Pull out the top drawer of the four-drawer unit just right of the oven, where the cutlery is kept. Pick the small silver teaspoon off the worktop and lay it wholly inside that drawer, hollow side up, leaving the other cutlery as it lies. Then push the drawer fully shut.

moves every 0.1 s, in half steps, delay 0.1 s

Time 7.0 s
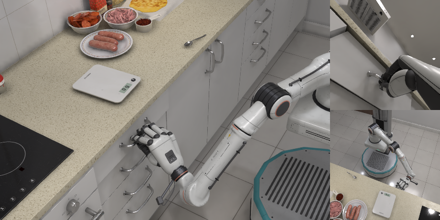C541 R469786538436521574486402516000t522561676i531574679m506574677r483584673l461573655e584734530

R577496446494502492500t504529487i498479491
R579496447492502490500
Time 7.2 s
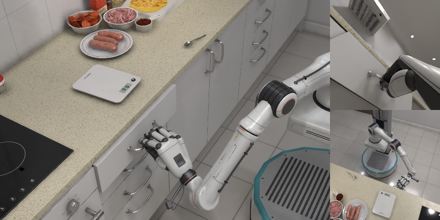C541 R475786534436523573484403517000t521561675i529574679m506573677r482584673l461573655e586731528

R581496445492502490500
R584496444492502490500t506529487
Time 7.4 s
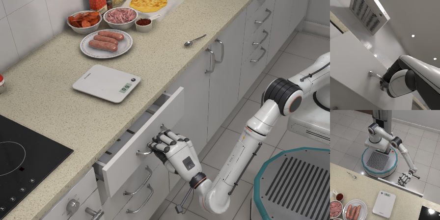C541 R485786527438528573480404520000t520561675i528574679m506573677r482584673l461573655e591723522

R584496444492502490500
R581496445492502490500
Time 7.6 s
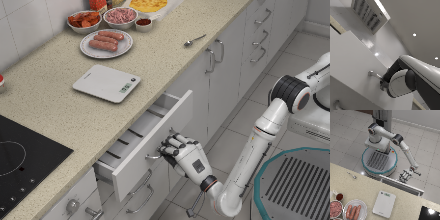C541 R491786523438531572477405522000t520561675i528574679m506573677r482584673l461573655e593720520

R579496445492502490500i500478491
R579496445493502488500
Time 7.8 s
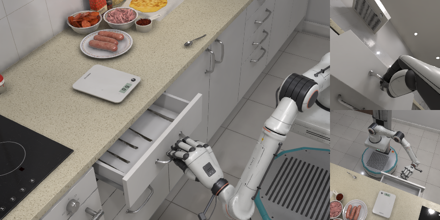C541 R502787516440536571473407524000t520561675i527574679m506573677r482584673l461573655e600714515

R582496443491500487500t505529487
R579494447492500490500
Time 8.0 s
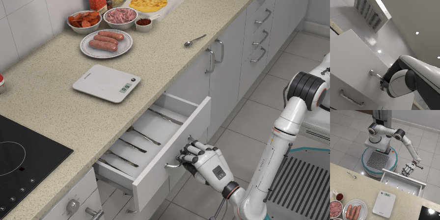C541 R510787511442541571469409527000t520561675i526575679m506573677r482584673l461573655e605710512

R571494453494502490500r500497499
R561496459494502492500
